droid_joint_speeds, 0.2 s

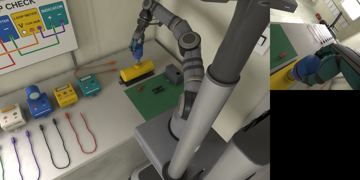R joints 42 71 75 46 -30 101 -101, 536 -60 219, 1 0 -100, -31 95 0, 53, tips 12 6 104, 18 73 105, 3 72 105. Torso joints 580. Base. Camera -177 400 882, 54 -34 -77, -52 -85 0

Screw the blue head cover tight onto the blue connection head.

[0.63, -0.23, 0.05, 0.93, 0.21, -0.95, 0.87, 0.52, -0.001, 0.007, 0.000, 0.001, -0.007, -0.005, -0.003, -0.008, -0.003, 0.000, 0.000, 0.000, 0.00]
